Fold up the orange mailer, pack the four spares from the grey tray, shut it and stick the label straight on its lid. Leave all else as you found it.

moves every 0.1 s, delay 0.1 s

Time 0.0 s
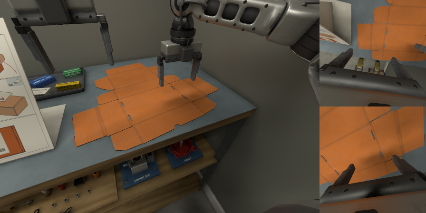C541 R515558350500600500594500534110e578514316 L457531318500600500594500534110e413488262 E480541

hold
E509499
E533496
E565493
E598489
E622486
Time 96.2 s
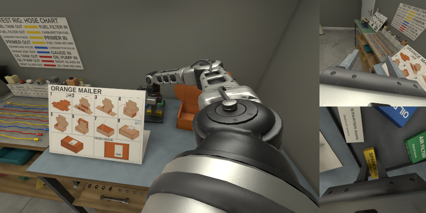C536 R491618399500600500520500598023e539542350 L391540277426534558561499579080e410573199 E438536

hold
hold
hold
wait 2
R510483497
R521467494
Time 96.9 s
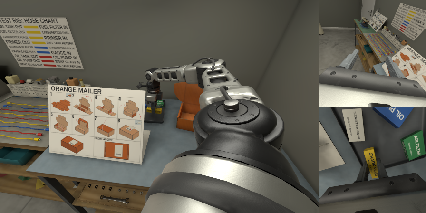C536 R492615398500600500520500598023e541540350 L391540277426534558561499579080e410573199 E438536

R532467491500501500500
R539476489500502500500
R542481488499502500500
R543485486499502500500
R543490484500502500500e535492478
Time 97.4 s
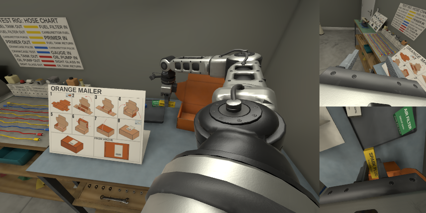C536 R511600393500600500523500597023e559533343 L391540277426534558561499579080e410573199 E438536

R544494483500502500500
R544499482
R544503482499502500500
R545503483
R546502485500501499500e523496472
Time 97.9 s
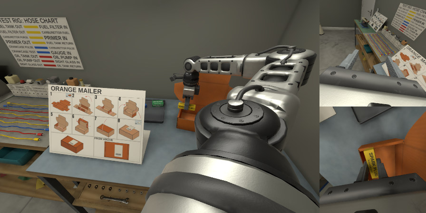C536 R536598383500600500526500597023e577528329 L391540277426534558561499579080e410573199 E438536

R546502487500501499500e520497473
R545503489
R544508489
R539513490
R523510495
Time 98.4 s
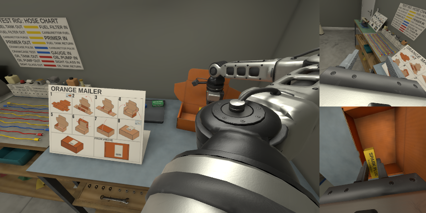C536 R561602376500600500527500596023e588526314 L391541277426534558561499579080e410573199 E438536

R507503499
hold
hold
R499517501500501500500
R498534502
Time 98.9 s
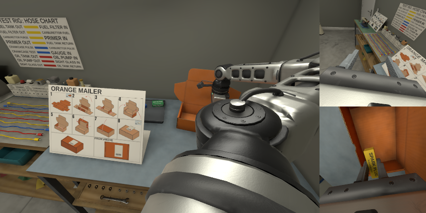C536 R564604376500600500527500596023e589526312 L391541277426534558561499579080e410573199 E438536

R498539502500501500500e495513511
R500535501e496512508
R500527500
R500519500
R500511500
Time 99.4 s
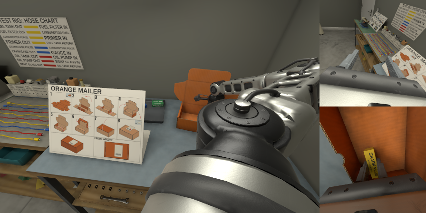C536 R564623376500600500528500596023e586531317 L391540277426534558561499579080e410573199 E438536

R500506500500500500510
R500503499500500500507
hold
R500500500
hold
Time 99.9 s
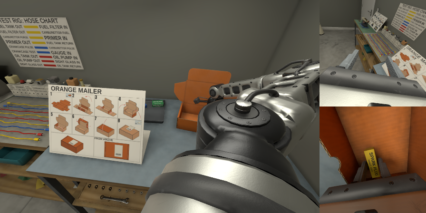C536 R564625376500600500529500596033e586532319 L391540277426534558561499579080e410573199 E438536

hold
hold
hold
R499479500
R498457501
R496449500
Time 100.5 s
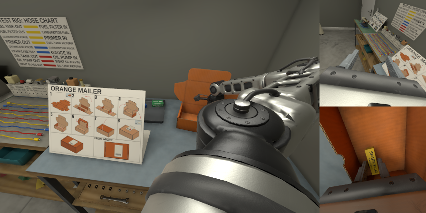C536 R564619376500600500529500596030e586531317 L391540277426534558561499579080e410573199 E438536

R493450501500500501500e506491488
R488452503500501502500
R482455504501501503500
R471465506501501503500
R461477509501501504505
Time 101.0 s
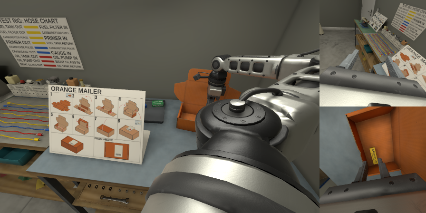C536 R557593378497600502530499596030e589525312 L391541277426534558561499579080e410573199 E438536

R454493511501501504500
R451504511500501503506
R450509511501501503500
R451510511501501504503
R452509511501501504500
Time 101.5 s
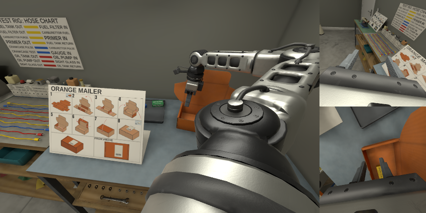C536 R531592384491600504532500595041e581526324 L391541277426534558561499579080e410573199 E438536

R452509512502501503504
R451509512502501503500
R450509511501501504503
R451509511501501504500
R452509511502502503500
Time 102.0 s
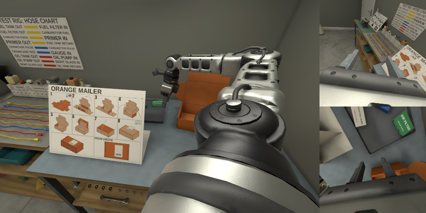C536 R503597390484599505533500594048e567531338 L391541277426534558561499579080e410573199 E438536

R452509511502502503500
R451509512501501504500
R451510511501501504500
R453514510502501503503
R460522510502501503500
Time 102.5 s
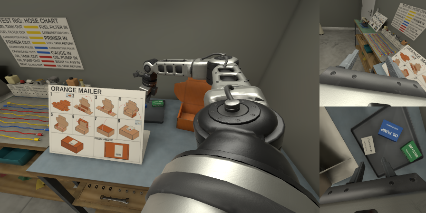C536 R476602396479597508536500593048e547537348 L391541277426534558561499579080e410573199 E438536

R469528508e469510506
R483520504e481504503
R495506502501500501500
hold
hold
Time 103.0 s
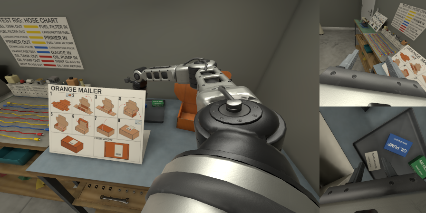C536 R465611399476597510537500593051e534541351 L391540277426534558561499579080e410573199 E438536

hold
hold
hold
R491511503502500505500
R483521505503500508500
R487520503502500506500
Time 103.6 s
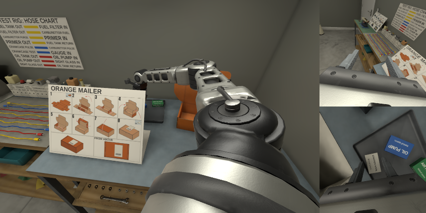C536 R463614400471595511537500593051e534542351 L391540277426534558561499579080e410573199 E438536

R496515502
R500514500
R500514500
R500512500
R500508500
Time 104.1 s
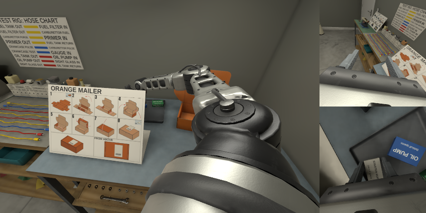C536 R460623400468594513537500593051e531546351 L391540277426534558561499579080e410573199 E438536

R500504500
R500501500
hold
R500500500500500500488
hold
R500500500
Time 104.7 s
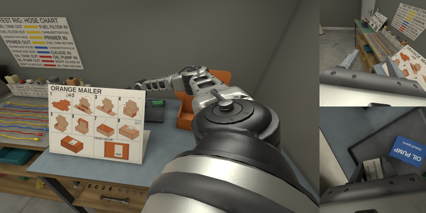C536 R460625400468594513537500593045e530547351 L391540277426534558561499579080e410573199 E438536

hold
R500499500
R500494500500500500493
R500487500
R500478500
R500474500
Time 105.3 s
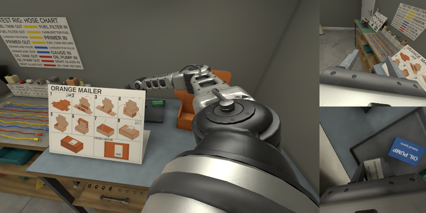C536 R461621400468594513537500593043e531546351 L391540277426534558561499579080e410573199 E438536

R500482500
hold
R500500500
hold
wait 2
R513486499
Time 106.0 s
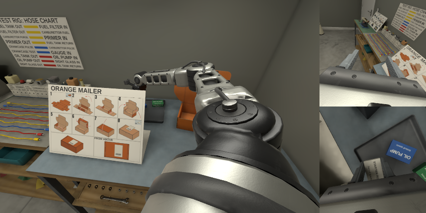C536 R461614400468594513537500593043e533543351 L391540277426534558561499579080e410573199 E438536

R527473497
R538474496500499500500
R543482495
R545487495499498500500
R545489495
